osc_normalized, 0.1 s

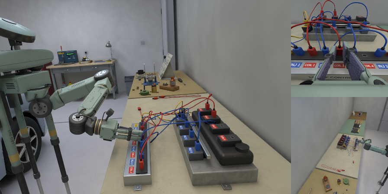R 805 -115 80, 92 27 -27, 29 -96 1, 18. Base. Camera 1058 -773 447, -29 91 -29, 96 28 -8

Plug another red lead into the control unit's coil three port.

[0.006, 0.002, -0.033, 0.010, 0.014, 0.012, 1.00, -0.001, -0.001, -0.001]
